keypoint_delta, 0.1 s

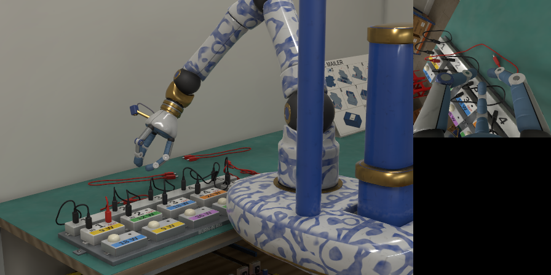R -178 482 1671, -48 81 -34, 48 56 67, 23, tips 0 -19 146, 17 10 147, -17 10 146. Base. Camera 599, 0 24 97, 100 2 0

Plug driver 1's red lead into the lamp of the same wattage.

R510547538476470490479482474t500500500i500499499m500500500 B500500500
